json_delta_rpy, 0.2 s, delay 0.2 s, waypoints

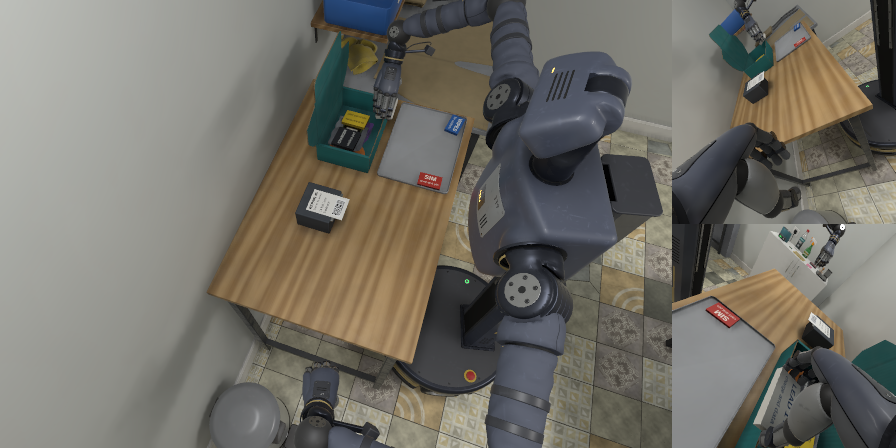R 331 -511 130, 0 4 -100, 17 98 4, 80, tips 15 -1 125, 21 94 125, 4 94 125, -13 88 121, -27 88 109. L 427 383 165, 1 0 -100, -3 100 0, 38, tips 15 -20 125, 21 -73 125, 4 -73 126, -13 -73 121, -28 -76 109. Base. Camera 386 500 1217, 6 -46 -89, -99 -11 -1

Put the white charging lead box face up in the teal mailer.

{"right": {"position": {"x": 61.6, "y": 37.6, "z": -1.5}, "rotation": {"roll": -1.5, "pitch": -0.3, "yaw": 1.6}, "grip": 0.69, "thumb": {"thumb_x": 0.5, "thumb_y": 9.5, "thumb_z": 1.3}, "index": {"index_x": -0.2, "index_y": -5.6, "index_z": 0.6}, "middle": {"middle_x": -0.4, "middle_y": -2.1, "middle_z": 0.0}, "ring": {"ring_x": 0.0, "ring_y": 1.0, "ring_z": 0.0}, "little": {"little_x": -0.8, "little_y": 3.0, "little_z": -1.4}}, "left": {"position": {"x": -0.4, "y": 0.2, "z": 0.2}, "rotation": {"roll": 0.0, "pitch": 0.0, "yaw": -0.5}, "grip": 0.41, "thumb": {"thumb_x": -0.1, "thumb_y": 0.0, "thumb_z": 0.0}, "index": {"index_x": 0.0, "index_y": -0.4, "index_z": 0.3}, "middle": {"middle_x": 0.0, "middle_y": -0.1, "middle_z": 0.0}, "ring": {"ring_x": 0.0, "ring_y": -0.1, "ring_z": 0.0}, "little": {"little_x": 0.4, "little_y": 0.1, "little_z": 0.2}}, "base": {"forward": -0.2, "left": 0.0, "turn_left": 0.0}}
